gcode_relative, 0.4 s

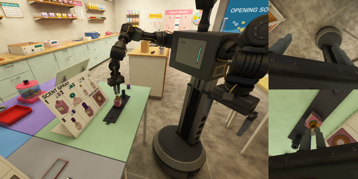R 599 -170 136, 0 0 -100, 99 17 0, 14. L 398 421 275, 0 0 -100, 0 -100 0, 110. Base. Camera 824 572 592, -38 -78 -49, -89 45 -1

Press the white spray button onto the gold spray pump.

T1 G91 G1 X-0.1 Y0.2 Z-15.0 A0.0 B0.0 C0.0 S0.0
